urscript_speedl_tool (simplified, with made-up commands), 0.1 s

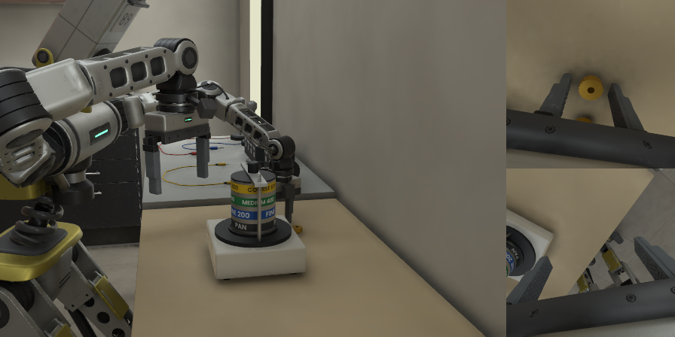R -128 245 851, 0 100 0, -57 0 -82, 110. L 75 504 1329, 0 100 0, 82 0 58, 50. Base. Camera 1298, 0 26 97, 100 0 0

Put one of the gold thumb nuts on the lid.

right: speedl(in_tool([0.000, 0.000, 0.000, 0.00, 0.00, 0.00]), a=5)
right: rq_move(0)
left: speedl(in_tool([0.000, 0.000, 0.000, 0.00, 0.00, 0.00]), a=5)
left: rq_move(232)
set_base([0.000, 0.000, 0.00])
